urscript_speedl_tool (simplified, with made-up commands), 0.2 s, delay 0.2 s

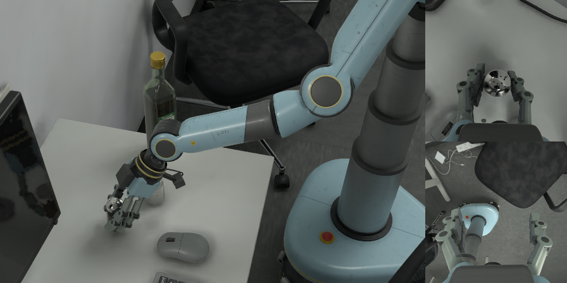R 143 911 1688, 0 100 0, 41 0 91, 104. L -188 1073 825, -53 82 -20, -36 0 93, 41. Camera 1870, 2 71 70, 100 -2 0

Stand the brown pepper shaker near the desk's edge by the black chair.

right: speedl(in_tool([0.000, 0.000, 0.000, 0.00, 0.00, 0.00]), a=5)
right: rq_move(0)
left: speedl(in_tool([-0.093, -0.039, -0.160, 0.07, -0.02, -0.13]), a=5)
left: rq_move(161)
